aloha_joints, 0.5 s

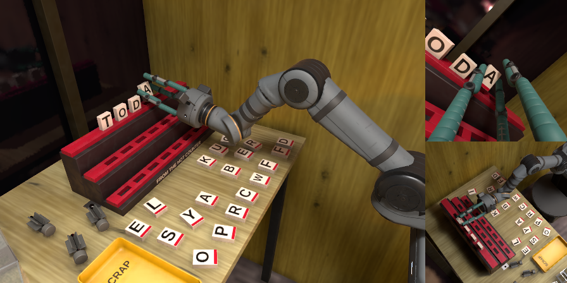R joints -10 16 51 93 15 -77 116, 915 -12 199, 98 1 20, -20 0 98, 43. Torso joints 576. Base. Camera 323 637 571, 41 -72 -55, -87 -50 0
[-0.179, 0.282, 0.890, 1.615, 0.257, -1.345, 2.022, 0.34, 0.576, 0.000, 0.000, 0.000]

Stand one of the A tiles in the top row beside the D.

[-0.190, 0.289, 0.985, 1.548, 0.326, -1.479, 2.055, 0.32, 0.576, 0.000, 0.000, 0.000]
